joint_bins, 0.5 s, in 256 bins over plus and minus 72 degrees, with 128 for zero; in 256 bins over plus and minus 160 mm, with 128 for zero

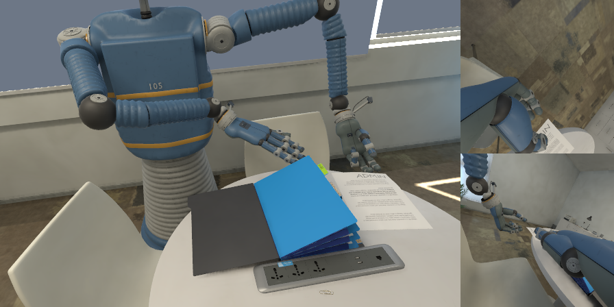R joints 72 -14 69 102 15 61 -85, 326 424 770, 4 30 -95, 64 72 25, 46, tips 92 165 119, 47 229 154, 8 245 163, -31 232 155. L joints 163 75 -61 98 95 -40 -12, 430 834 763, 99 -14 -6, 2 -26 97, 51, tips 27 -36 198, 42 -114 200, 11 -113 200, -18 -65 106. Torso joints 240. Camera 1268 177 1388, -85 9 -51, 14 99 -7

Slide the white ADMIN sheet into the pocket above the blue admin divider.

128 128 128 128 128 128 128 76 128 128 128 128 128 128 128 128 128 127 128 127 110 132 146 113 97 121 172 84 128 128 128 128 128 128 128 128 128 128 128 128 128
